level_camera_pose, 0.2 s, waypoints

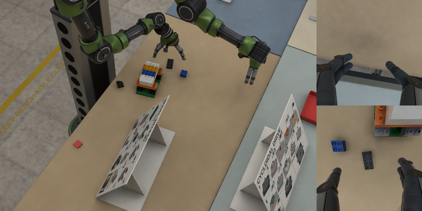R 84 1467 1352, 3 100 0, -98 3 19, 126, tips 0 -75 146, 12 74 147, -12 74 147. L 470 1423 1198, 0 100 0, 35 0 94, 76, tips 0 47 145, 12 -46 147, -12 -46 146. Base. Camera 1536, 2 82 58, 100 -2 0
R521867588503600500402503519126t500500500i500500500m500500500 L617856549500600500535500594076t500500500i500500500m500500500 B500500500

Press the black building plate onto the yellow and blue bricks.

R522871589504600499401505515126 L617856549500600501536499593076t500499499 B500500499
